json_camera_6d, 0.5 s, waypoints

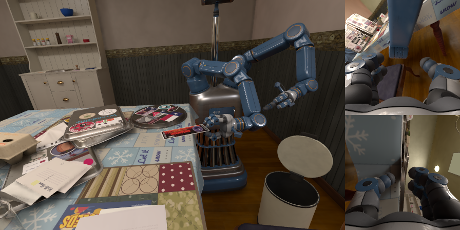R 160 57 705, -98 11 -15, -5 -92 -38, 23, tips 0 -25 116, 15 20 117, -15 22 117. L 484 -46 784, -88 44 -18, -8 24 97, 64, tips 0 45 116, 15 -42 118, -15 -42 118. Camera 1092, -6 -92 -38
{"right": {"position": [0.160, 0.057, 0.705], "rotation": [0.178, 0.365, -0.914, -0.045, -0.925, -0.378], "gripper": 0.023, "thumb": [0.000, -0.025, 0.116], "index": [0.015, 0.020, 0.117], "middle": [-0.015, 0.022, 0.117]}, "left": {"position": [0.484, -0.046, 0.784], "rotation": [-0.471, -0.865, 0.172, -0.081, 0.237, 0.968], "gripper": 0.064, "thumb": [0.000, 0.045, 0.116], "index": [0.015, -0.042, 0.118], "middle": [-0.015, -0.042, 0.118]}}

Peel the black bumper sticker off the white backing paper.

{"right": {"position": [0.164, 0.057, 0.705], "rotation": [0.178, 0.365, -0.914, -0.045, -0.925, -0.378], "gripper": 0.035, "thumb": [0.000, -0.030, 0.116], "index": [0.015, 0.029, 0.117], "middle": [-0.015, 0.028, 0.117]}, "left": {"position": [0.485, -0.045, 0.784], "rotation": [-0.468, -0.863, 0.189, -0.076, 0.252, 0.965], "gripper": 0.036, "thumb": [0.000, 0.029, 0.116], "index": [0.015, -0.028, 0.117], "middle": [-0.015, -0.028, 0.117]}}
